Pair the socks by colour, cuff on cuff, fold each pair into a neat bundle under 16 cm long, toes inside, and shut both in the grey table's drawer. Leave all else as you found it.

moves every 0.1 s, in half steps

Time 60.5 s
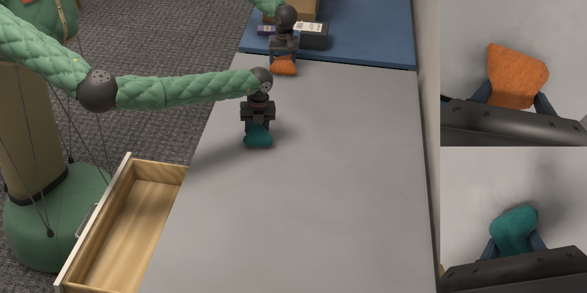C539 R528785612500600500600500503047e414703560 L559785723500600500400500505069e473697811

R500500500498500499490 L498500499500500500490
R498500499500500497490 L498500499500500500490
R496500499501500498490 L497500500500500500490
R498500499500500500490 L497500500500500500490
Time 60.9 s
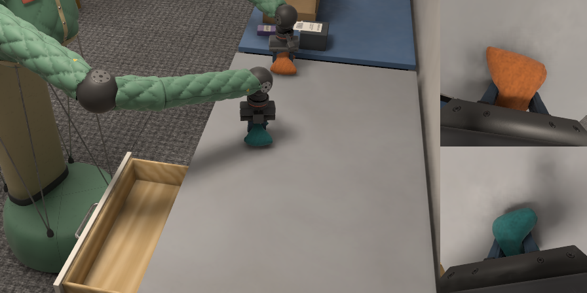C539 R528785612500600500600500503028e414703560 L559785722500600500400500505049e473697811

R500500500500500500495 L497500500501500498490
L497500500500500500490
L497500500500500500490
L500500500500500500490
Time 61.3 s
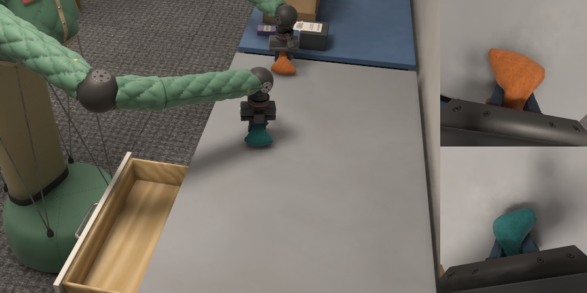C539 R528785612500600500600500503025e415703560 L559785723500600500400500505030e473697811

hold
hold
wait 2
R497484500 L497476500
R496466499 L497450498
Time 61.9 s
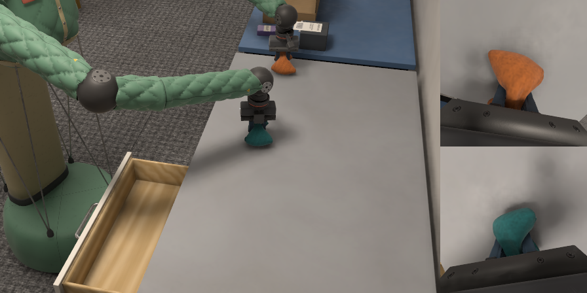C539 R528784612500600500600500503025e415703560 L559784723500600500400500505024e473697811

R495444496 L491420486
R489434492 L477410468e513482490
R477430480 L461424441501500498500
R475442474e491476478 L459452437
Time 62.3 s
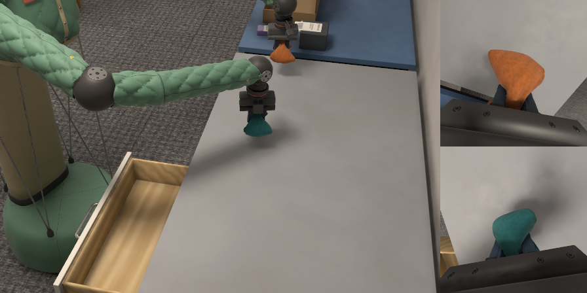C539 R527775611500600500600500503024e413697554 L556770718500600500400500505024e474692812

R483470482e501486496 L474482461
L493494490
hold
R499496502
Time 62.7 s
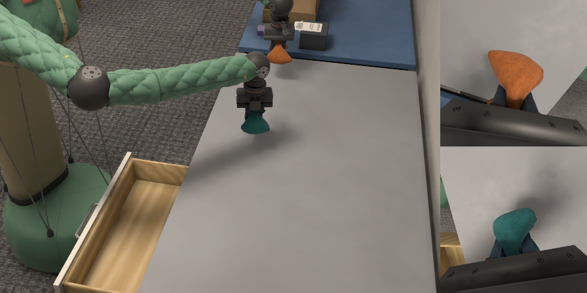C539 R525770608500600500600500503024e412695552 L552767712500600501400500505024e474692811

hold
hold
R496496499
hold
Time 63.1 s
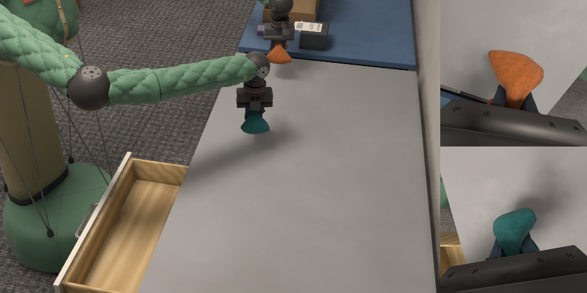C539 R525769608500600500600500503024e411695551 L552767711500600501400500505024e474692811

hold
hold
hold
hold
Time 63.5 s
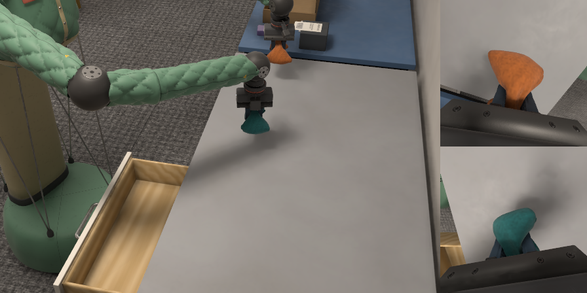C539 R525769608500600500600500503024e412695551 L552767712500600500400500505024e474692811

hold
hold
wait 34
R487494488500500500496 L486496479500500500496
R474490475 L471496456
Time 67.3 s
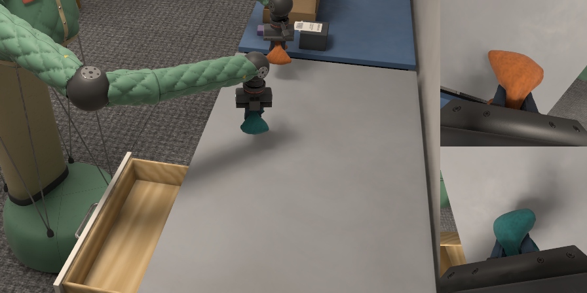C539 R523769607500600500600500503022e411695551 L551767709500600500400500505022e475693810

R461488461 L457496431
R456488452 L448494419
R449488447500504500500 L444494408500502500500
R445488444500506500500e462496457 L441494406500504500500
